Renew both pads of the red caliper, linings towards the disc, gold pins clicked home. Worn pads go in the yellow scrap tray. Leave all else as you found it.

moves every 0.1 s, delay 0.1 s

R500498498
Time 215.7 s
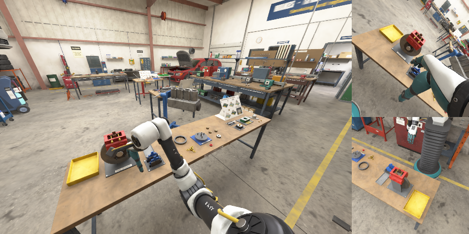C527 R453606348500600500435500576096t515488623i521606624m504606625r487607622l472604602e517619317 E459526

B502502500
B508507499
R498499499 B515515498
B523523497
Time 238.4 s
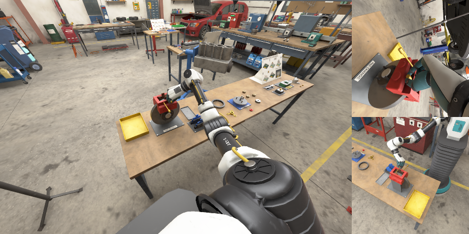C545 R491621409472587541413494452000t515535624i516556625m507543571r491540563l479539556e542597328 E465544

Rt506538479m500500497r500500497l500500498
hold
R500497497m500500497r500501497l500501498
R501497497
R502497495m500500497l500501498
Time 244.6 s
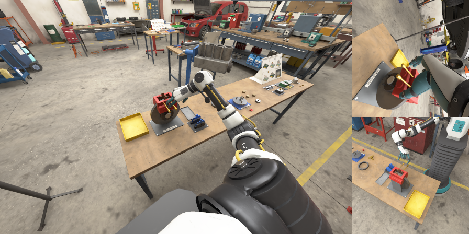C545 R500613393472587541412494453089t515494624i523597625m506600625r490540566l479539559e566597321 E465544

R486480514492525500500t500512500i500488500m500488500
R485484516491528500500t500512500i500489500m500488500
R485488516491530500500t500511500i500488500m500488500
R486491515491530500500t500510500i500488500m500488500
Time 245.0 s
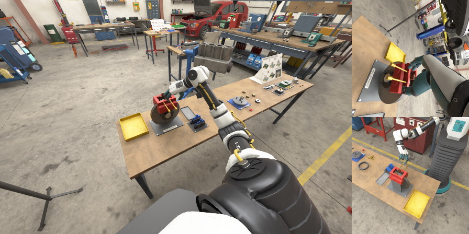C545 R495606399486591538402491485054t515512625i523579626m506583625r490540566l479539559e556599324 E465544

R486492514492530501500t500509500i500494500m500488500
R487492514492530501500t500509500i500494500m500495500
R487489513492531501500t500503500m500495500
R487488513492531501500t500504500
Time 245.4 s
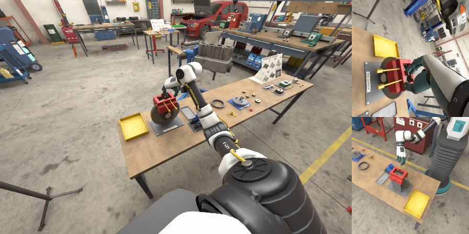C545 R491604405499596529404491527031t515523625i523569626m506569625r490540566l479539559e540602325 E465544

R488489512493530501500t501508498i500495499m500494499r500500499l500500499
R488492511493530501500t500501500i500499500m500499500r499500500l500499500
R489498510493530501500t500501500i500501500r500500501
R490504508493529501500t500498500r500500501l500500501
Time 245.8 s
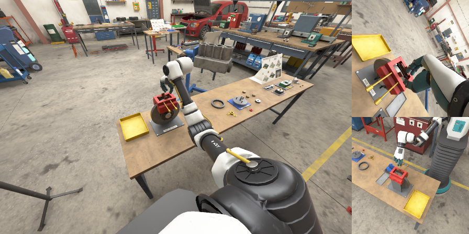C545 R486600410506598517423494564020t515530624i523564625m506565625r490540566l479539559e523600327 E465544

R492508506494524500500t500499500
R494508504496517500500
R497505502498510499500
hold
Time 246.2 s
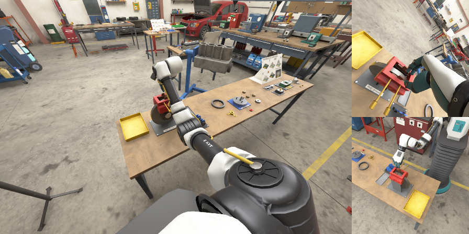C545 R483603413509599505449500586024t515527624i523567626m506566625r490540567l479539560e513598327 E465544

R499499499500502500500
hold
hold
R500498498
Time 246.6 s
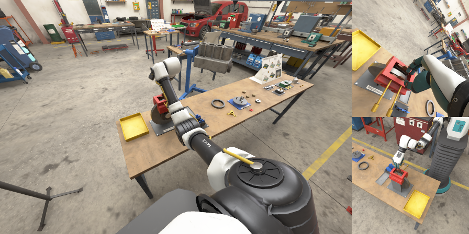C545 R483604413509600504453500588024t515527624i523567626m506566625r490540567l479539560e511597326 E465544

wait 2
R500502499
R500506500
R499513501500499500500
R499517501
